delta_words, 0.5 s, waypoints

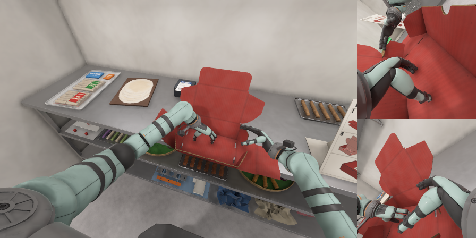R 255 472 387, -94 11 32, 34 16 93, 81, tips 10 -19 100, 18 89 104, 5 90 105. L 108 567 426, 2 100 6, -99 1 16, 68, tips 12 2 104, 18 -79 105, 4 -79 105. Base. Head 19 41. Camera 1441, -1 70 71, 100 2 0

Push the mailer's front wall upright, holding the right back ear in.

R left 9 down 14 near 25 tipaway 5 ccw 1 tipright 2t500500500i500500500m494500500 L left 1 down 9 tipleft 1 close 2t501497501i500502501m500499500 B500500500 E499500
